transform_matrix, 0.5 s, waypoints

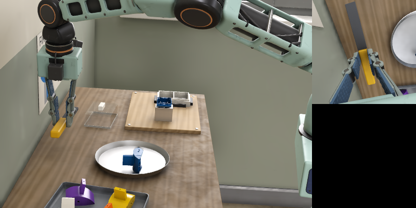R 673 -9 921, 3 -15 -99, -99 -13 -1, 21. Base. Camera 215 1124 1427, 18 -92 -36, -98 -21 5
matrix: 0.131 -0.991 0.028 0.673 -0.980 -0.134 -0.146 -0.009 0.148 -0.008 -0.989 0.921; gripper: 0.021
base: 0.000 0.000 0.000

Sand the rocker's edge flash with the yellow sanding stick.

matrix: 0.620 -0.783 0.057 0.592 -0.783 -0.622 -0.015 -0.116 0.047 -0.035 -0.998 0.957; gripper: 0.000
